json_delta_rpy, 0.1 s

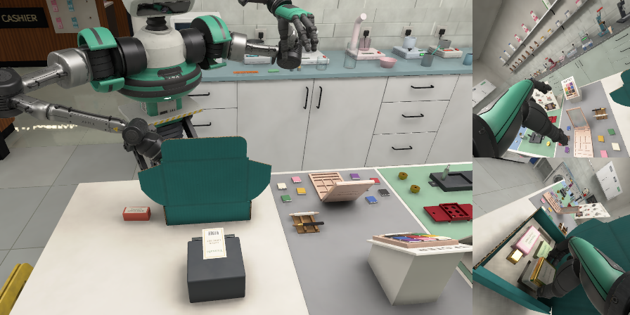R 469 -152 939, 23 -3 -97, 48 87 8, 48, tips 14 -3 124, 23 60 124, 4 60 122, -10 40 66, -22 39 60. L 491 189 1271, 42 -7 -91, -89 16 -42, 96, tips 15 12 123, 23 -106 124, 6 -106 125, -10 -40 66, -21 -39 60. Base. Camera 1084 -457 1485, -67 51 -54, 60 80 0

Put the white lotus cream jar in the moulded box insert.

{"right": {"position": {"x": -0.1, "y": 0.0, "z": -1.6}, "grip": 0.35}}
